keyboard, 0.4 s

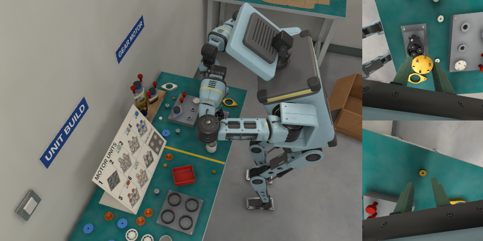R 107 1311 1310, 0 100 0, 98 0 18, 35. L 130 1232 1062, 0 100 0, -79 0 61, 40. Base. Camera 1395, -3 79 61, 100 4 0

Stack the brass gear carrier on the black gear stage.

L> d21 f53 e5 x4
